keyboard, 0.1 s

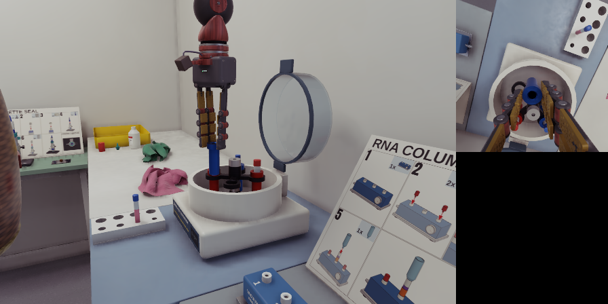R -32 140 688, -1 100 1, -71 -1 70, 32. Base. Camera 1204, 0 24 97, 100 1 0

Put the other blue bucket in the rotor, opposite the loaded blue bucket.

> d10 s3 q1 x3
